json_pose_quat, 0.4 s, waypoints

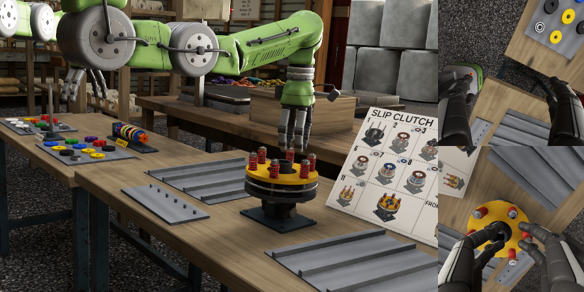R 530 -370 1018, 0 0 -100, -98 -20 0, 24, tips 19 -19 146, 18 20 146, -18 20 146, -18 -20 147. L 622 416 1036, 1 0 -100, 100 9 1, 126, tips 19 74 147, 18 -74 147, -18 -74 146, -18 74 147. Base. Camera -482 -799 1250, 83 52 -22, 54 -84 6
{"right": {"position": [0.530, -0.370, 1.018], "rotation": [0.000, -0.775, 0.631, -0.001], "gripper": 0.024, "thumb": [0.019, -0.019, 0.146], "index": [0.018, 0.020, 0.146], "middle": [-0.018, 0.020, 0.146], "ring": [-0.018, -0.020, 0.147]}, "left": {"position": [0.622, 0.416, 1.036], "rotation": [0.002, 0.675, 0.737, 0.002], "gripper": 0.126, "thumb": [0.019, 0.074, 0.147], "index": [0.018, -0.074, 0.147], "middle": [-0.018, -0.074, 0.146], "ring": [-0.018, 0.074, 0.147]}, "base": [0.000, 0.000, 0.000]}

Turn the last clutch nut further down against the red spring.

{"right": {"position": [0.522, -0.388, 1.018], "rotation": [-0.003, -0.945, 0.326, 0.000], "thumb": [0.019, -0.020, 0.146], "middle": [-0.018, 0.020, 0.147], "ring": [-0.018, -0.020, 0.146]}, "left": {"thumb": [0.018, 0.073, 0.148], "index": [0.018, -0.073, 0.147], "middle": [-0.018, -0.075, 0.146], "ring": [-0.018, 0.075, 0.146]}}
